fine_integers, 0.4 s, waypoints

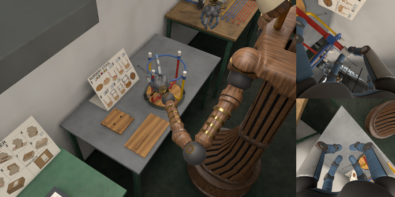R 539 -473 389, 0 0 -100, 4 100 0, 40, tips 0 -30 179, 30 0 179, 0 30 179, -30 0 179. L 622 192 356, 74 -65 -15, 67 74 7, 18, tips 0 24 182, 136 0 163, 3 -14 180, -139 0 161. Base. Camera -38 1306 1579, 35 -55 -75, -84 -54 1
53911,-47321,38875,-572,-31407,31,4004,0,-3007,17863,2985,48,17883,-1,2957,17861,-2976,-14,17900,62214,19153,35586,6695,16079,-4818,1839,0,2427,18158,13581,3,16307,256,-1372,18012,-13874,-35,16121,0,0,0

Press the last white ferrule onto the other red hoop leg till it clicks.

53932,-47319,38866,-572,-31409,21,4025,0,-3020,17867,3020,47,17898,-1,2972,17898,-3011,-13,17915,62164,19244,35453,6699,16081,-4811,346,0,1942,17955,13572,3,16317,224,-540,17600,-14008,-36,16005,-7,4,0
